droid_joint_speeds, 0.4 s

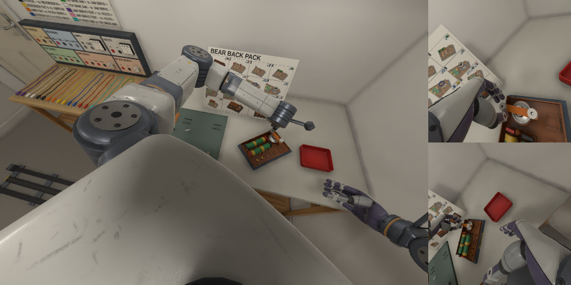R joints 46 69 -70 120 -99 34 -92, 443 -135 146, -18 89 -41, 79 -11 -60, 96, tips 15 -12 123, 21 106 124, 4 106 125, -13 107 122, -28 104 102. L joints 74 36 -99 102 35 -78 99, 574 150 73, 0 -1 -100, -94 -35 0, 24, tips 15 -27 124, 24 -66 125, 7 -67 125, -10 -40 66, -22 -39 59. Torso joints 760. Base. Head 47 60. Camera 95 49 634, 33 36 -87, 74 -68 0

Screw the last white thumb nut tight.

[0.00, 0.00, 0.00, 0.01, -0.01, 0.01, 0.02, 0.00, 0.000, 0.000, 0.000, 0.000, 0.000, 0.000, 0.000, 0.000, 0.000, 0.000, 0.000, 0.000, 0.000, 0.000, 0.000, -0.17, -0.48, 0.35, -0.59, 0.34, -1.01, 1.16, 0.75, 0.000, 0.000, 0.000, 0.000, 0.000, 0.000, 0.000, 0.000, 0.000, 0.000, 0.000, 0.000, 0.000, 0.000, 0.000, -0.002, 0.000, 0.000, 0.000, 0.00, 0.00]
